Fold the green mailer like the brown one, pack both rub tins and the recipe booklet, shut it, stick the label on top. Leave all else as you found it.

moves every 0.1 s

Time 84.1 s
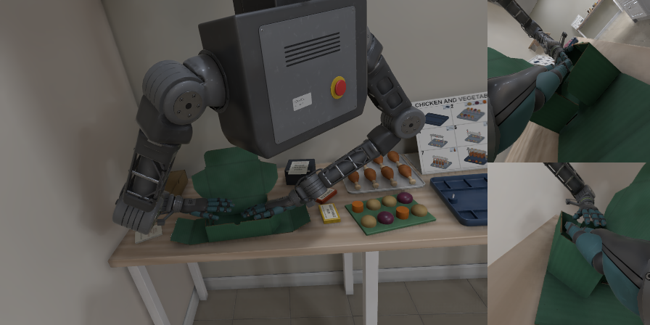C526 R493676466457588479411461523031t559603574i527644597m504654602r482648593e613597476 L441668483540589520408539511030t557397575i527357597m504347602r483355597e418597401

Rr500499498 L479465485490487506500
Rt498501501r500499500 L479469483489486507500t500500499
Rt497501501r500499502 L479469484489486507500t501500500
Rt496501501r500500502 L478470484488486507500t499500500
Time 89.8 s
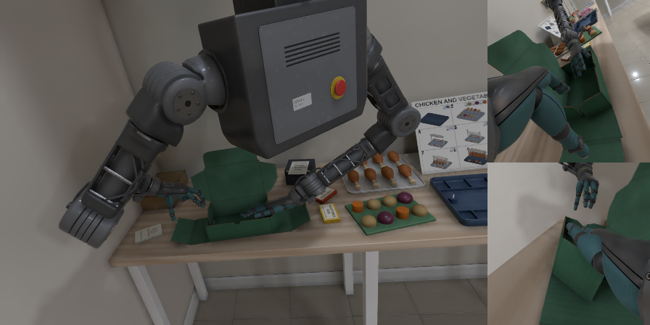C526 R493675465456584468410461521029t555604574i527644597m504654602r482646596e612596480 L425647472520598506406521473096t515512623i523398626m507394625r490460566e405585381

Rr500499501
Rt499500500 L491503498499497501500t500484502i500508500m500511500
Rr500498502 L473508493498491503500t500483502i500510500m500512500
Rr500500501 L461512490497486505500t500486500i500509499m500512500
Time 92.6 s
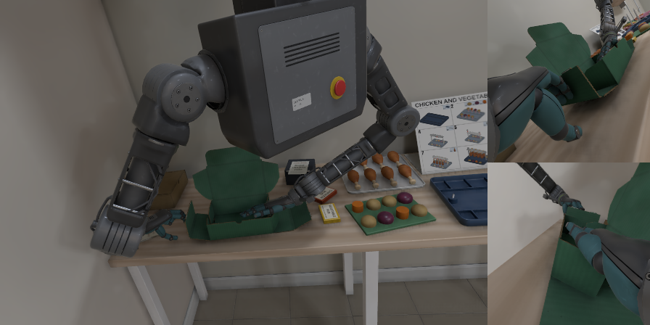C526 R493675465456584468410462521029t556604574i527644597m504654602r482644598e612596481 L414664470547581535435559452051t515486624i524420625m506420625r490460566e417595381

Rt498501500 L520491503506516491500i501498501
L521489504504517493500
L523489505502518495500
Rt500500501 L524489506500519498500
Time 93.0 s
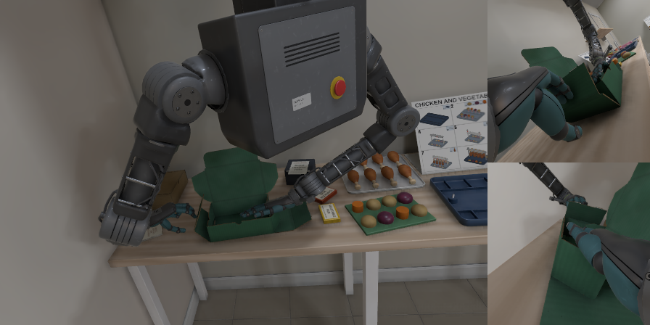C526 R493675465457584468410462521029t556604574i527644597m504654602r482644598e612596481 L422659472562574526432567471052t515486624i524418626m506420625r490460566e416596391

L524490505500520500500i501499500
Rt498500501 L524490505499520501500
Rr500500501 L525492506499519502500i500501499e496497519
Rt499500500 L526495506499517504500
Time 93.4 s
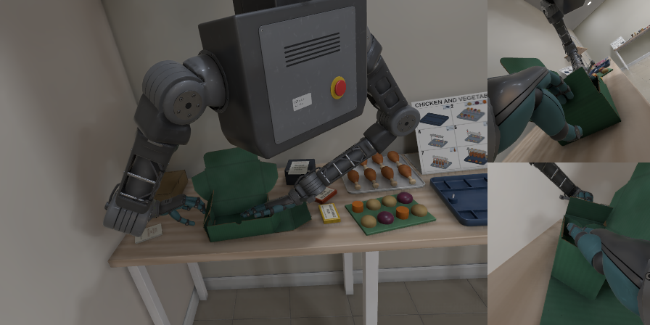C526 R493675465457584468410462521029t554604574i527644597m504654602r483644598e612596481 L432655474565576508425565490051t515486624i524420625m506420625r490460566e416596399

L529500504499512507500
L529505503499507511500
Rr499500500 L523510500499503515500
Rt499500500 L515512500499501518500i499500500m500498501
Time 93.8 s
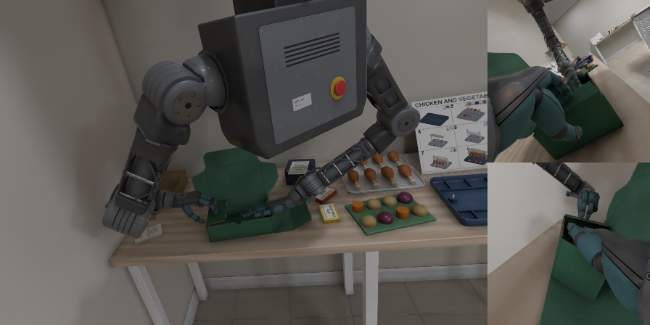C526 R493675465457584468410461521029t555604574i527644597m504654602r483644598e612596481 L442657474552586502414552498052t515486624i524419625m506420624r490460566e416596398

Rt501500500 L509513499499500519500i499501500
Rr500501499 L504510500499500515500m500499501
L501505500500500508500
Rt499500501r500501499
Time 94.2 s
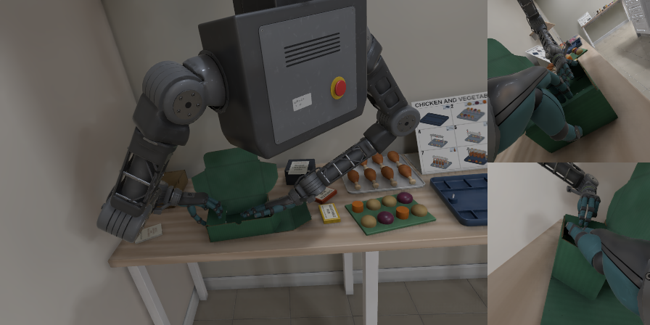C526 R493675465457584468410462521029t557604574i527644597m504654602r483645597e612596481 L443661474536593501407536498053t515486624i524419625m506418626r490460566e415595395

Rr499501499 Lm500501500
Rr499501498 Lm500502500
Rt500500501 Li500502501
Rr500499501 L502502499500500502500t500495501i500500501m500501500
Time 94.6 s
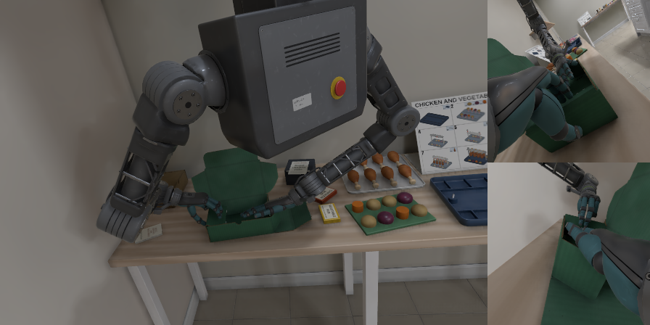C526 R493675465457584468410462521030t558603574i527644597m504654602r482645598e612596481 L443661474536593501407536498052t515486624i524419626m506418626r490460566e415595394

L505503498500502505500t500495500
L506504497499503507500
Rt498501500 L504504499499501508500t500500499
Rt497501500r499502497 L501503500500500508500t500494499i500504499m500504499
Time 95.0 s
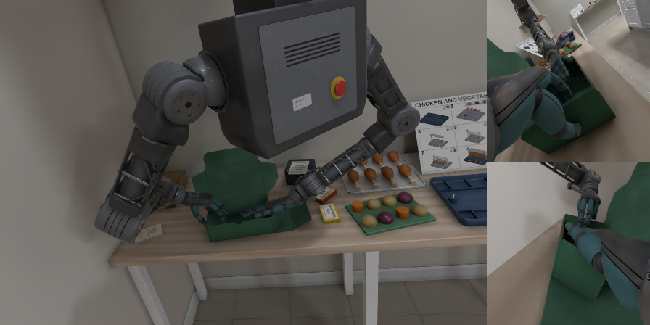C526 R493675465457584468410462521030t557603574i527644597m504654602r482644599e612596481 L444662474527596500404527499048t515482624i524418626m506418626r490460566e414595393

L499503500500500508500r500500498
Rr499502496 L498503500500500507500m500504500
Rt498501500r500502495 L497502500500500506500t500496500i500504500m500504500
L497502499500500505500m500504500
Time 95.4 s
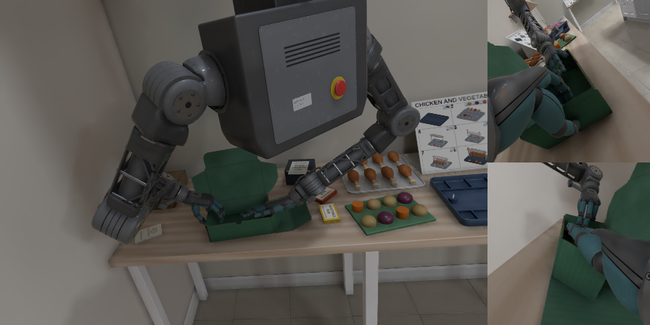C526 R493675465457584468410462521029t555604574i527644597m504654602r482645598e612596481 L443663474518598500402518500038t515475623i524422625m506422625r490460564e413594392

Rr500502495 L498501500500500505500t500497500i500504500m500504499r500500499
Rt499500500r500501496 L498501500500500504500t500497500i500504500m500505499
Rt500499500 L497501500500500505500i500504500
Rt499500500r500500499 L497502499499500505500t500498500i499504500m500504500
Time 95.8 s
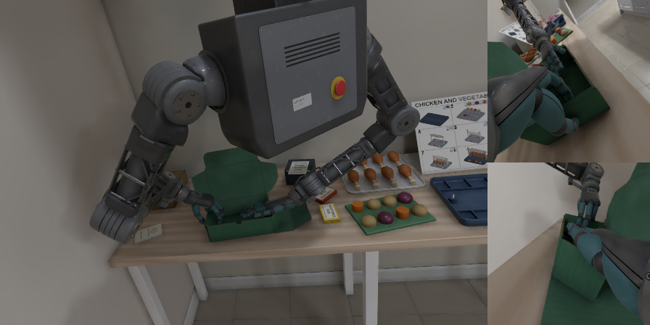C526 R494675465457584468410462521029t555604574i527644597m504654602r483646593e612596481 L442664474511599500401511500033t515472623i524424625m506424625r490460563e413594392

Rt499500500 L498501500499500505500t500507501i500504500r500500503
Rr499500501 L498501500500500504500m500503501r500500502
Rr499500502 Li500504500m500503501r499500503
Lm500504500r499500503
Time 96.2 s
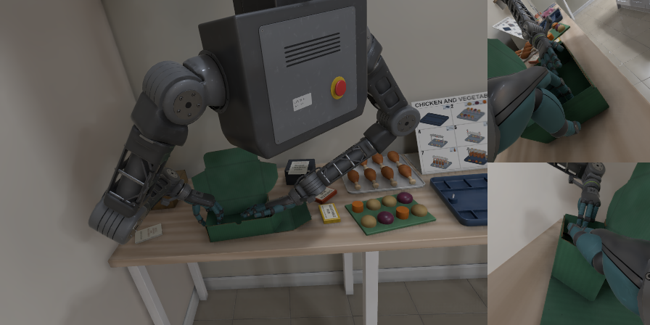C526 R494675465457584468410462521029t554604574i527644597m504654602r482646594e612596481 L442664474507600500400507500038t515479624i524425626m507425626r490460564e412593392

Rr500499502 Li499505499
R500500500500500500500r500499502 L500500500m499504499r500500503
Rt500500501r500499502
Rt501500501r500499502 Lm500503499r500500503
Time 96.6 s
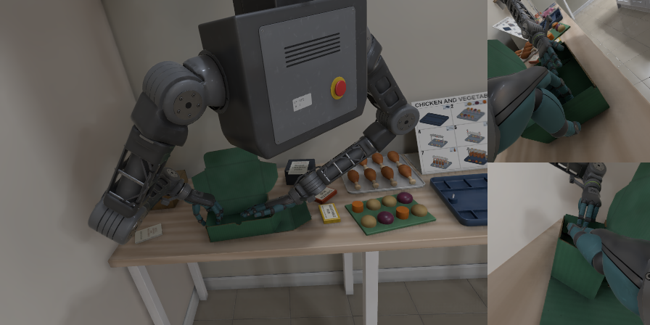C526 R494675465457585469410462521029t555604574i527644597m504654602r482645596e612596483 L442663474507600500400507500036t515479624i523428625m506428626r490460566e412593391

Rt500500501r500499502
Rt500499500r500500501 Lm500502499
Rt501499500 Li500502500
Rt501500500 Lm500502499r501500501
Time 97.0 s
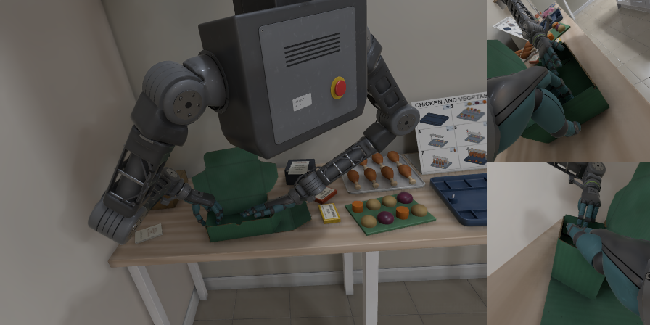C526 R493674465457584468410462521030t556603574i527644597m504654602r482645597e612596482 L442663474507600500400507500036t515479624i523428625m506428625r490460567e412593392

Rt500501500 L499502499
Rt500501500 L499503499m500501499
Rt499500500
Rt501499500 Li500501500
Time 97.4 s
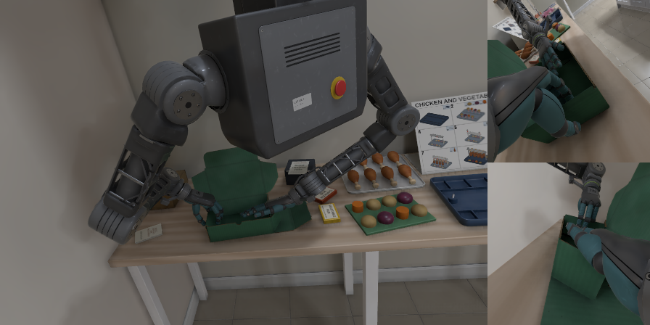C526 R494674465457584468410462521030t556604574i527644597m504654602r482645597e612596482 L442663474507600501400507500036t515479624i524428625m506428625r491460566e412593392

Rt499500500 Lm500501500r499500501
hold
Rt498501500
Rt501500500 L499503499499500499500t500491500m500499501r500499500
Rt501500500 L499502499t500488500i500501500r501500500
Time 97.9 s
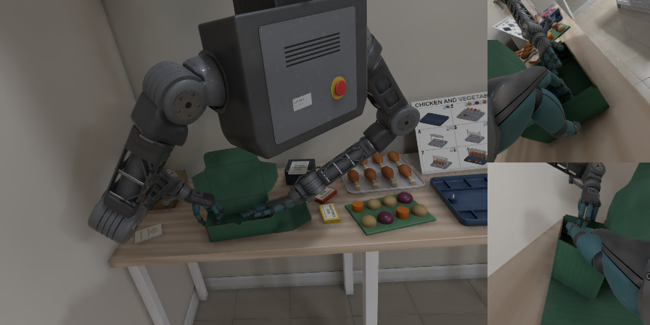C526 R493674465457584468410462521030t556604574i527644597m504654602r482645597e612596482 L442663474507600500400507500035t515478625i524428625m506428625r490460566e412593392

Rt498501500 Lt500488500
Rt497501500 Lt500498498i500504499m500504499r500501500
Lt500501498r500500498
Lt500497498i500508499m500508498
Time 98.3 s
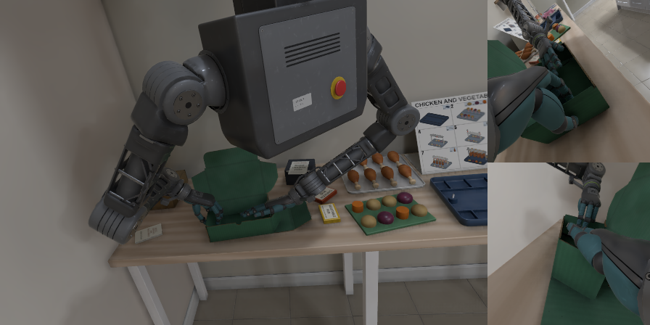C526 R494674465457584468410462521029t555604574i527644597m504654602r482645597e612596482 L442663474508600500400508500026t515469623i524429625m506429625r490460565e412593392

Rt499500500 Lm500506499r500500498
hold
Rt498501500 Lt500496500
Rt498501500 Lt500496499i499504499
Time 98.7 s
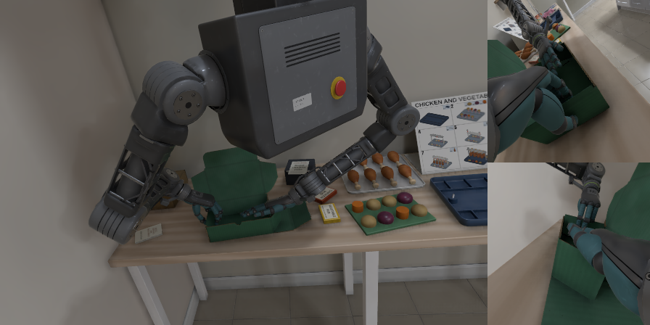C526 R494674465457584468410462521029t554604574i527644597m504654602r482645597e612596482 L442664473508600500400508500020t515468623i524432625m506432625r490460563e412593392

Lt501494499i499505499m500503499r500499499
Rt500499500 Lt501493498i499506499m500504499
Rt501499500 Lt501493498m500505499
Rt499500500 Lt501492498i499507499m500506499r500500499
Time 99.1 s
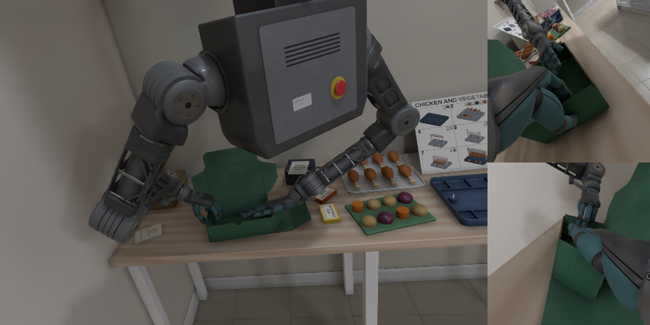C526 R493674465457584468410462521029t553604574i527644597m504654602r482645597e612596482 L442664473508600500400508500019t515467623i524433625m506433625r490459562e412593392

Rt501500501 L499500499t501490497i499508498
L499499499500500499500t501489497i499508498m499506498r500500499
Rt499500500 L498499500501500497500t501487496i499509498m499507498r500500499
Rt499500500 L498499500501500495500t501486496
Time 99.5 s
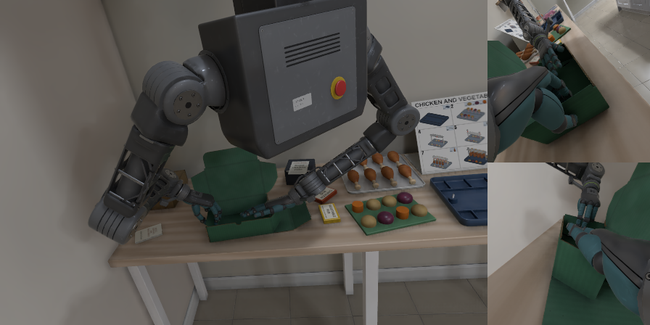C526 R493674465457584468410462521029t554604574i527644597m504654602r482645597e612596482 L441663473509600500400509500017t515466623i523434625m506434625r490459561e412593392

L498499500500500492500t502486495i499510497m500508497r500500499
Rt499500500 L498499500500500491500t502484495i499511497m500509497
L498499500500500490500t502483494i499511497m500510496r500499499
L498499500500500490500
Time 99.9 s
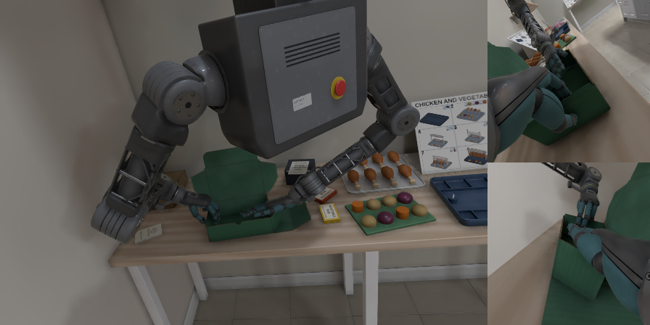C526 R493675465457584468410462521029t553604574i527644597m504654602r482645597e612596482 L441663473521598500402521500014t516465623i524435625m506435625r490459560e413594393

L498498500500500489500t502481493i498512496m499510496r500500499
L498498500501500488500t502480492i498513496m499511496
Rt499501500 L498499500501500488500
Rr501499500 L498499500500500488500t502479491i498514495m500512495r500500499
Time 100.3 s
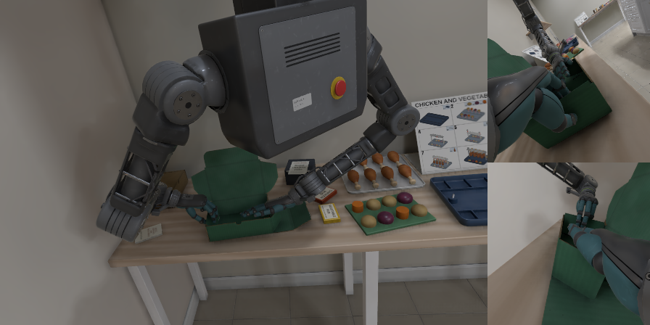C526 R493675465457584468410462521029t553605574i527644597m504654602r482645597e612596482 L441662473537593501407537500013t515464623i523435625m506436625r490458559e415595395

Rt497501500 L498499500500500488500t502478491
Rt499500500 L498499500500500488500
Rr500501500 L498499500500500489500t503477491i498516495m499514494r499499499
Rt499500500 L498500500500500492500t503476489m499514493
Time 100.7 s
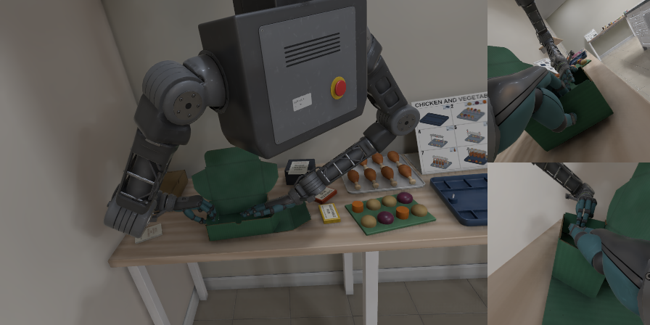C526 R494675465457584468410462521028t552605574i527644597m504654602r483645597e612596482 L440662473551586500414551499013t515463623i523435625m506435626r490458558e417596400

Rt498501500r499499501 L499500500t503475489i498517494m499515493r500499499
Rr499500500 Li498518493m500516492
Rt498501500 L500499500500500499500
Rt500499500 Lt503476489r500500499
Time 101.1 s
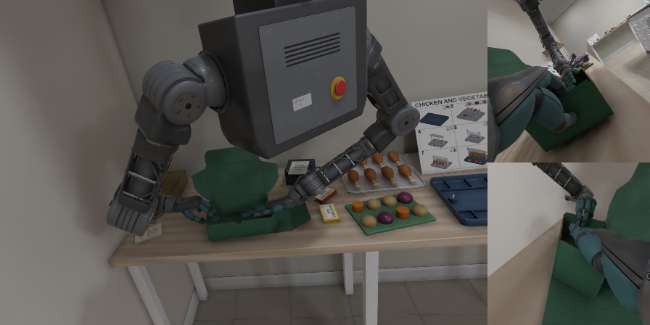C526 R493674465457584468410462521028t551606574i527644597m504654602r482645597e612596482 L440662473554584501416554499012t515462622i523435626m507435626r490457557e417596401

Rt501499500 L500501500t503479491i498516494m499515493
L500504500500500500500t502482493i499515495m499513494
L501508500500500501500t502484494i499514495m499512494
L501510499500500502500t501485495i499513496
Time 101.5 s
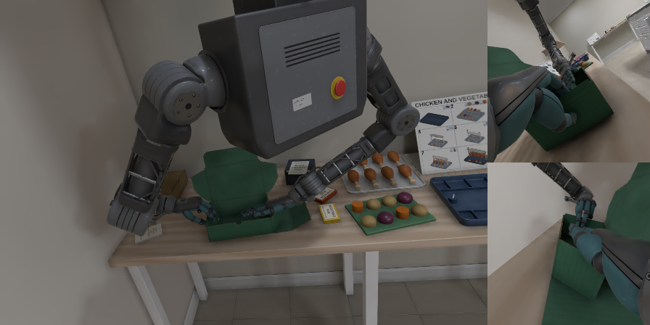C526 R493674465457584468410462521029t552605574i527644597m504654602r482645597e612596482 L440663474553585501415553499012t516463623i524435626m507435626r490457556e417597401

L502510499500501503500t501485495i498512496m499511495
L503511499500501506500t501486495
L505512499499500509500i498513496
L507513499499500511500i498513496m499511495
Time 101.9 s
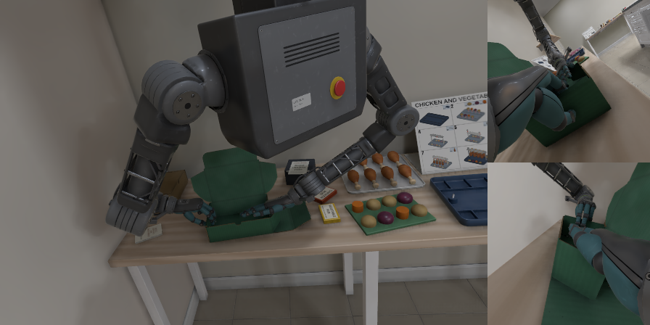C526 R493674465457584468410462521029t552605574i527644597m504654602r482645597e612596482 L439665474546589501411546500006t516458621i524437625m507437624r490457556e417596400

L508514499499500511500t501487495
L509515498499500511500m499509496
L509516498498500511500t501489496i498510497r500499500
L510517498497500511500t500490496m499509497
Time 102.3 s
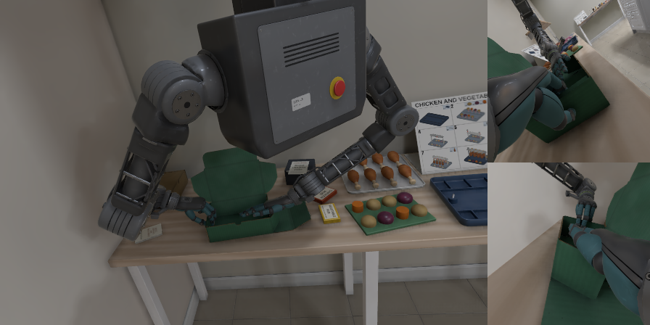C526 R493674465457584468410462521029t552605574i527644597m504654602r482645597e612596482 L439665474533594503406533500003t517456620i524438625m506437624r490458555e415595396

L510517498497500510500t500492497i498509497m500508497
L510518498496500507500t499493497i499509497m500507497
Rr500500499 Lt499495498i499508497
hold
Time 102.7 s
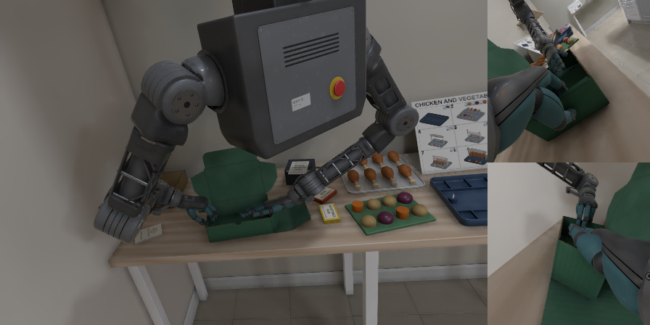C526 R493674465457584468410462521029t552605574i527644597m504654602r482645597e612596482 L439665474525597504403525500004t518457621i524438625m506437624r490458553e414595394

Rr501500500 Lm499506497
Rr501499501 Lt499492498i499509498m499507498
hold
L509519497495500505500t500491497m500508497
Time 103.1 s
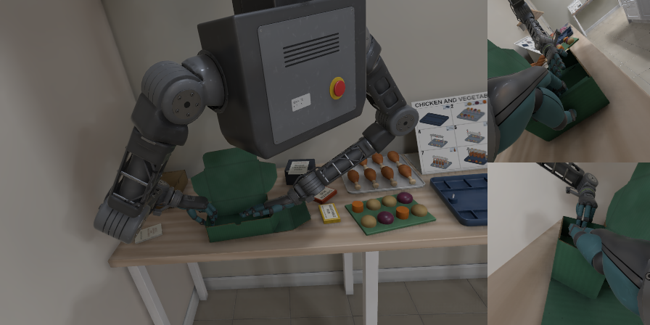C526 R493674465457584468410462521029t552605574i527644597m504654602r483644598e612596482 L439665474525597504403525500004t517458621i524438625m506438625r490458553e415595393

L509521497495500507500
Rr500501500 L509521497495501506500t499495498i498507498m500506498
Lt499497499i499506498m500505498
Lt499498500m500504499
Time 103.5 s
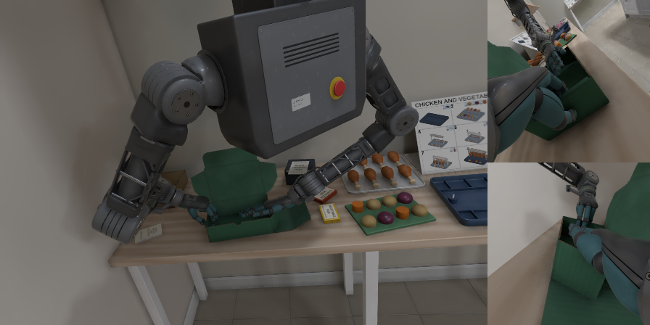C526 R493674465457584468410462521029t552605574i527644597m504654602r483645597e612596482 L439665474521598505402521500005t517458622i524438625m506438625r490458551e414595392

Rr499501499 L508521497t499499500i499505499
Lt499499500i499504499m499503499
Rr499500500 Lt499500500i499503499
Rr500499501 L507519497t499496499i499505499m500504499r500499506
Rr500499500 L506514496494500503500t501485494i498510496m500509496r500500507
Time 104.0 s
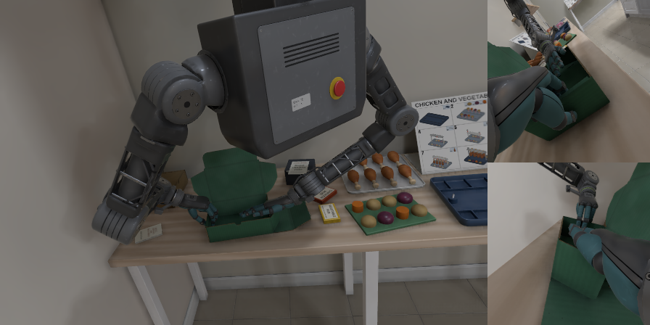C526 R493674465457584468410462521029t552605574i527644597m504654602r482646597e612596482 L439665474521598505402521500006t517460623i524439625m506438625r490458551e414595392

Rr500499500 L506509495494500504500t503474487i497516494m499515493r500499506
L505504495494500506500t503474486i498517493m499515492
R503498500r500499500 L506501495494500508500t503474486i498518493m499517492r499498505
R505483500501501499500 L505500496496500512500r499498504
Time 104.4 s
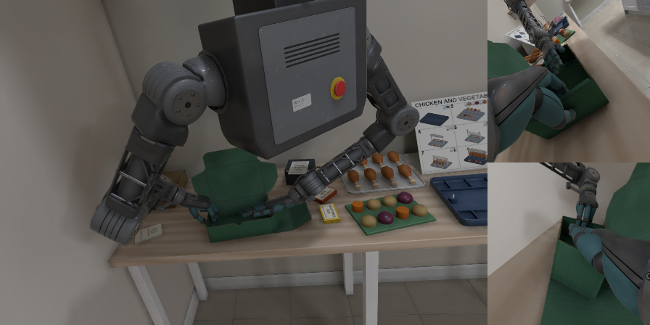C526 R494674465457584468410462521029t552605574i527644597m504654602r482644597e612596483 L440665474515599503401515498003t516457622i524439625m506439625r490459553e413594391

R508467502503502498500r500501500 L503501498497500515500t503476487m499516492e493494500
R513464505506504496500t501500501r500500501 L503503499497501517500t503476488i497516494m499515493r500499502
R518471506509506493500t502500500r500501500 L502501501498500515500t503478489i497514495m499513494
R519476505511507491500t503499500 L501501499498500509500t502478490i498513495m500512495
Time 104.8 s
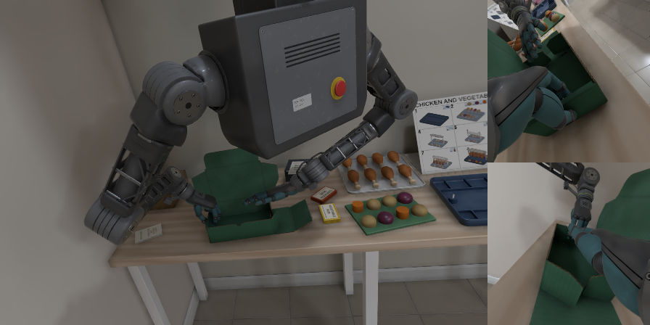C526 R499662467461589477409466523029t553605575i527644597m504654602r482645598e617586497 L441665473494600501400494498004t516459623i523440625m506440624r490457556e411592390

R520477505511508491500 L500502499499500504500t503479490i498512496m500511496
R520478506511508491500 Lt503479490m500510496
R520478505511507491500r500499500 Lt502480491i498511496m499509496
R519478507512507491500 Lt502481491i499510496
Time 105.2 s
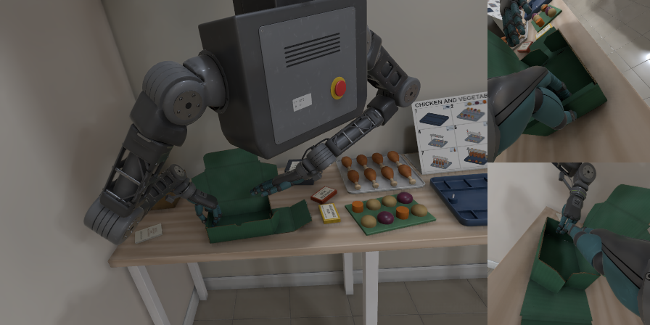C526 R507652470472596495408474528030t555604574i527644597m504654602r482645597e621579500 L441665473491600500400491498004t516460623i523441625m506441624r490457556e411592391

R517480505510507491500 Lm499508497
R511488503506504494500 Lt502480491i499509497
Lt503478490i498510497
R500500501501500500500 Lt503477489i498511496m500509496
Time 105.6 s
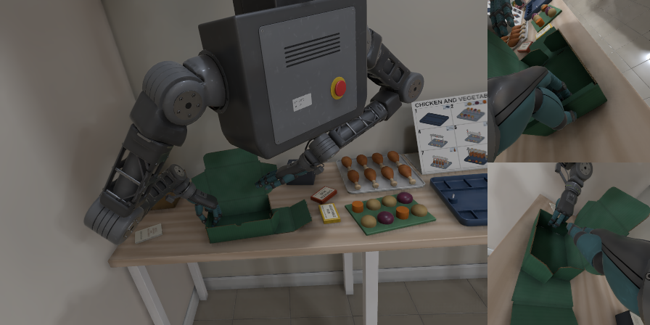C526 R513647472480598506408479532030t555604574i527644597m504654602r482644597e623577500 L441665473491600500400491498004t516460623i524441625m506441624r490457556e411592391

hold
hold
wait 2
R499501499
R498502499
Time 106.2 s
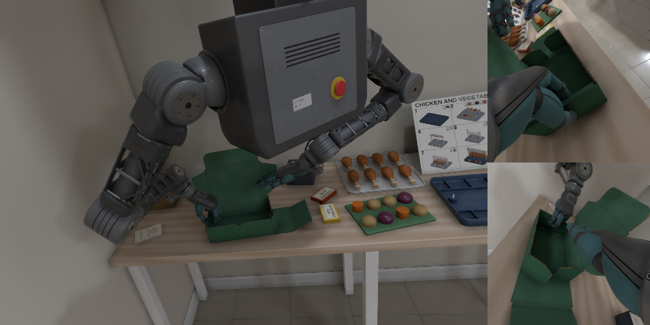C526 R512647472480598506408479532030t555604574i527644597m504654602r482644597e623577500 L441665473491600500400491498004t516460623i523441625m506441624r490457556e411592391

R498502499 Li498510496m499508497
hold
hold
R500500500 L498502500t503476488i498511496
L493502502500504500500m500509497
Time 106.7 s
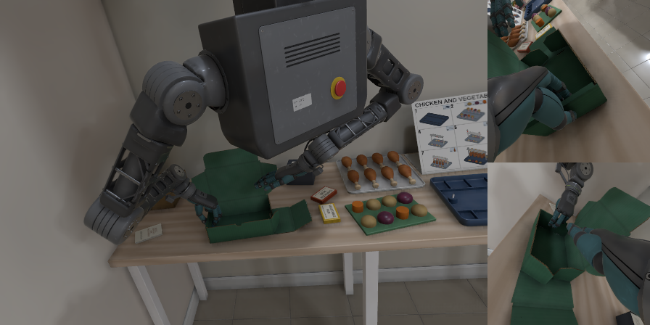C526 R512647471480598506408479532030t555604574i527644597m504654602r482644597e623578500 L441665473491600500400491499004t516460623i523441625m505441624r490457556e411592391

L486502505500508500500t504475488i499512496
L482502506500509500500m500510496
L483502506500509500500m500509496
L490502503
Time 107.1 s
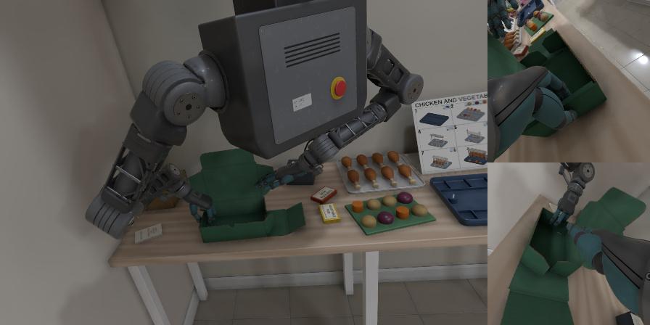C526 R512647471480598506408479532030t555604574i527644597m504654602r482644597e623578500 L435665475491600501401491510004t517459623i524440625m506441624r490457556e410591395

Lt502477489m500508497
hold
hold
L500500500t502478489i497511496m499507497
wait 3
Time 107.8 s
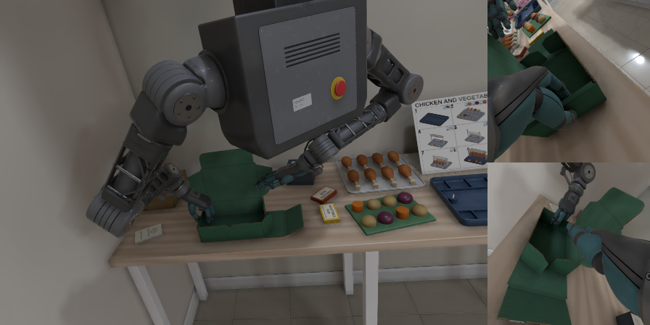C526 R512647471480598506408479532030t555604574i527644597m504654602r482644597e623578500 L434665476491600502401491512004t516459623i523440625m506440624r490457556e410591396

Lt502481492i499510497m500506498
Lt501492497i500504499m500503499
Lt500501500i500499500m500499500
Lt500502500i500497500m500497500
Lt500504500i499495500m500495500
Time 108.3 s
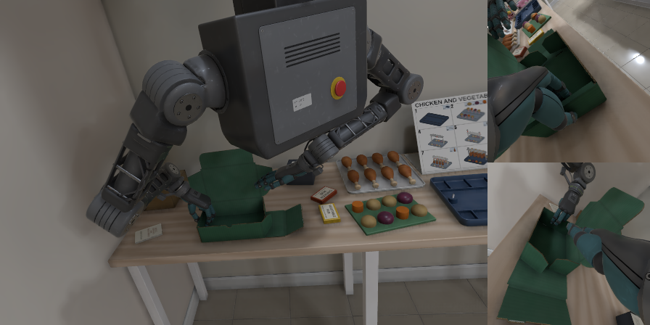C526 R512647471480598506408479532030t555604574i527644597m504654602r482644597e623578500 L434665476491600502401491512009t516462623i523438625m506438624r490457556e410591396

Lt499509500i500494500m500493500r500501504
Lt499509501i501496500m500496501r500501505
Lt499507501i501499500m500499501r500501505
Lr500501505
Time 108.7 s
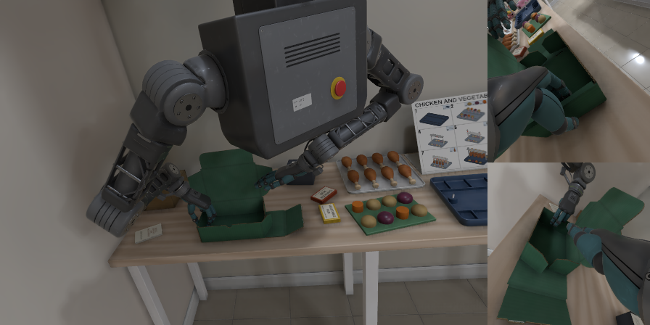C526 R512647471480598506408479532030t555604574i527644597m504654602r482644597e623578500 L434665476491600501401491512023t515471624i523433625m506433625r490458561e410591396

Lr500501505
L500500500500500499500r500501504
L499499498499500494500
L499497496498499488500r500501502
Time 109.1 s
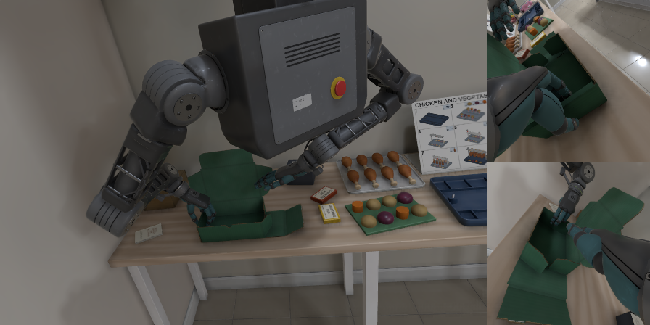C526 R512647472480598506408479532030t555604574i527644597m504654602r482644597e623578500 L434664475497600501401497511023t515472624i523434625m506434625r490460566e410591396

L499489496498498487500
L499480497499498490500
L500471499
L502466500500498500500
